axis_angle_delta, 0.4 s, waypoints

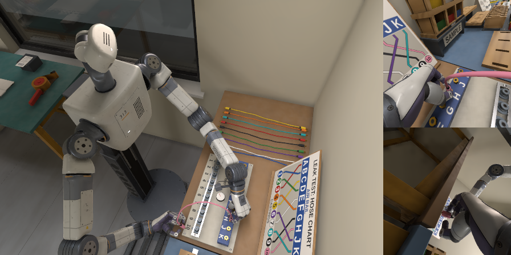R 430 -227 26, 100 5 1, -5 100 0, 15, tips 17 26 106, 17 68 108, 6 44 74, -10 40 66, -21 39 60. L 611 -110 62, -21 -33 -92, -84 54 0, 1, tips 16 -36 124, 16 -58 126, 7 -45 63, -10 -43 56, -22 -42 51. Base. Camera 682 -435 1203, -32 49 -81, 89 45 -8

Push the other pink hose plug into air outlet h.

right position: 0.0 0.1 0.1; gripper: 1.4; thumb: 0.0 0.2 0.0; index: 0.0 -0.2 0.0; middle: 0.0 0.0 0.0; ring: 0.0 0.1 -0.1; little: 0.0 0.0 0.0
left position: -0.1 0.1 0.1; rotation: 0.74 -0.67 0.04 0.9; gripper: 0.0; thumb: 0.5 -2.8 -1.2; index: 0.6 2.9 -1.4; middle: 0.0 0.1 0.1; ring: 0.0 0.1 0.0; little: 0.1 0.0 0.0
base: 0.0 0.0 0.0
